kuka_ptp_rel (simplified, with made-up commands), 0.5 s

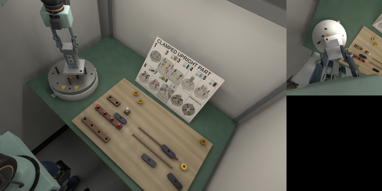R joints -23 29 16 83 -9 69 -5, 477 305 280, 0 -1 -100, 71 -70 1, 47. Torso joints 441. Base. Camera 203 -291 821, 48 27 -83, 64 -76 12

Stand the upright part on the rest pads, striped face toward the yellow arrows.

PTP_REL {A1 -3.43, A2 3.33, A3 0.10, A4 -0.87, A5 -1.08, A6 -2.32, A7 3.92}
GRIP(37.7)
